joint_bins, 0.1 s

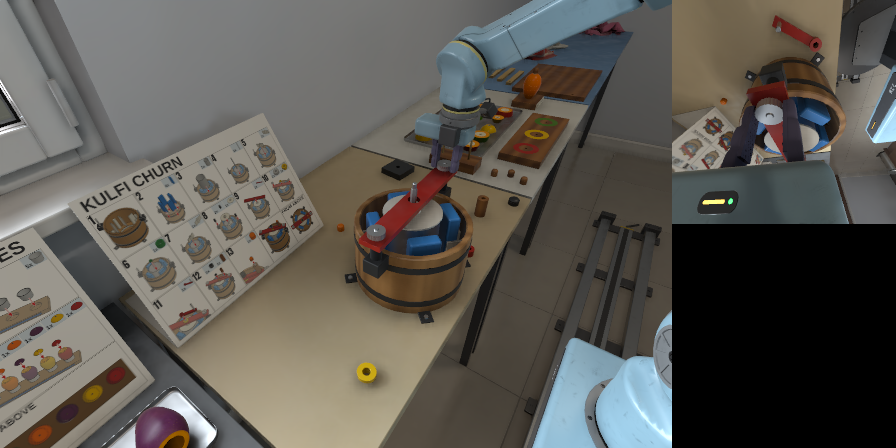R joints 65 31 50 105 -47 67 -110, 473 -228 201, 0 0 -100, -100 2 0, 29. Torso joints 472. Base. Camera 243 393 564, 52 -59 -62, -78 -62 -6

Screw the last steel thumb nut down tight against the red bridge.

121 125 119 128 135 125 164 67 128 128 128 128
